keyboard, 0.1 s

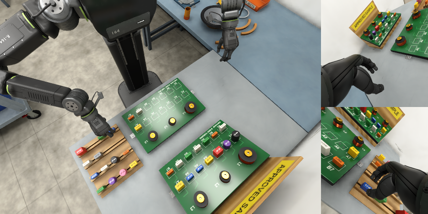R -247 655 141, 0 100 1, 62 0 -79, 26, tips 12 20 104, 20 58 106, 6 59 106, -8 34 55, -18 33 50. L 271 549 465, -1 100 0, -25 0 97, 39, tips 12 -14 105, 20 -65 106, 5 -65 105, -8 -33 56, -18 -32 50. Base. Camera 702, -2 94 35, 100 2 0

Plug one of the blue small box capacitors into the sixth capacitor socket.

-
